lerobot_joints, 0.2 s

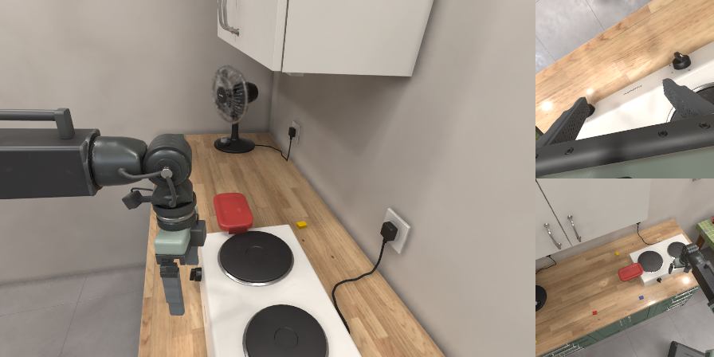R joints -41 153 -1 -88 12, 570 444 147, 4 2 -100, -48 88 -1, 110. Torso joints 813. Camera 882 138 610, -40 79 -48, 87 49 8
{"j1.pos": -40.8, "j2.pos": 152.9, "j3.pos": -0.8, "j4.pos": -87.6, "j5.pos": 11.9, "grip.pos": 100, "t1.pos": 812.9}

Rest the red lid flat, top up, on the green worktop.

{"j1.pos": -42.6, "j2.pos": 167.0, "j3.pos": -0.3, "j4.pos": -86.8, "j5.pos": 3.7, "grip.pos": 100, "t1.pos": 812.9}
